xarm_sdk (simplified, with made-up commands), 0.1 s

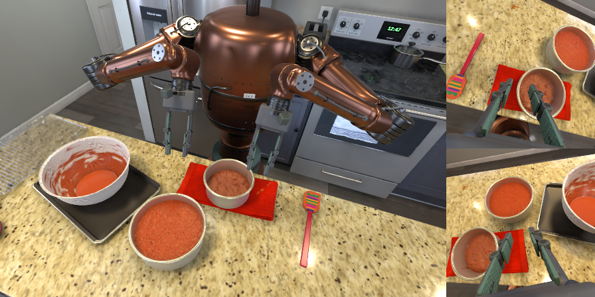R 535 -99 169, 57 9 -82, 16 -99 0, 41. L 507 161 157, 46 -7 -88, -1 -100 8, 42. Camera 1029 175 712, -70 -18 -70, -28 96 4
right.set_servo_cartesian([534.5, -99.5, 169.1, 179.7, -35.0, 9.1])
right.set_gripper_position(254)
left.set_servo_cartesian([507.3, 160.8, 156.6, 175.1, -27.4, 1.7])
left.set_gripper_position(256)

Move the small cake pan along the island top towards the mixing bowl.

right.set_servo_cartesian([522.2, -37.7, 155.8, 182.6, -31.6, 7.5])
left.set_servo_cartesian([505.3, 155.2, 149.3, 176.5, -25.6, 2.3])
